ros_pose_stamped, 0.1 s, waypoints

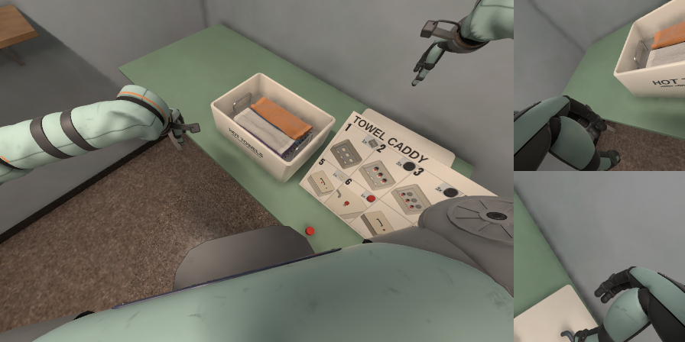R 438 -535 1108, 0 1 -100, 73 -68 0, 50, tips 13 8 104, 17 70 105, 3 71 105. L 459 110 998, 0 1 -100, -100 0 0, 29, tips 13 -19 104, 18 -60 105, 3 -60 105. Base. Camera 97 -17 1404, 45 -12 -88, -22 -97 2
right_pose: {position: {x: 0.4380, y: -0.5349, z: 1.1076}, orientation: {x: -0.917, y: -0.398, z: -0.001, w: 0.002}}
right_gripper: {position: 0.0497}
right_thumb: {thumb_x: 0.0126, thumb_y: 0.0081, thumb_z: 0.1044}
right_index: {index_x: 0.0174, index_y: 0.0700, index_z: 0.1051}
right_middle: {middle_x: 0.0034, middle_y: 0.0708, middle_z: 0.1050}
left_pose: {position: {x: 0.4589, y: 0.1096, z: 0.9976}, orientation: {x: -0.707, y: 0.707, z: 0.003, w: 0.001}}
left_gripper: {position: 0.0286}
left_thumb: {thumb_x: 0.0131, thumb_y: -0.0190, thumb_z: 0.1042}
left_index: {index_x: 0.0176, index_y: -0.0601, index_z: 0.1049}
left_middle: {middle_x: 0.0034, middle_y: -0.0602, middle_z: 0.1050}
base: {forward: 0.0000, left: 0.0000, turn_left: 0.000}

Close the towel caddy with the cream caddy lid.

right_pose: {position: {x: 0.4257, y: -0.5869, z: 1.0904}, orientation: {x: -0.933, y: -0.361, z: 0.001, w: 0.000}}
right_gripper: {position: 0.0499}
right_thumb: {thumb_x: 0.0127, thumb_y: 0.0078, thumb_z: 0.1044}
right_index: {index_x: 0.0174, index_y: 0.0702, index_z: 0.1051}
right_middle: {middle_x: 0.0034, middle_y: 0.0710, middle_z: 0.1050}
left_pose: {position: {x: 0.4585, y: 0.1102, z: 0.9978}, orientation: {x: -0.707, y: 0.707, z: -0.003, w: 0.004}}
left_gripper: {position: 0.0284}
left_thumb: {thumb_x: 0.0131, thumb_y: -0.0191, thumb_z: 0.1041}
left_index: {index_x: 0.0175, index_y: -0.0599, index_z: 0.1048}
left_middle: {middle_x: 0.0034, middle_y: -0.0601, middle_z: 0.1050}
base: {forward: -0.0003, left: -0.0005, turn_left: 0.001}
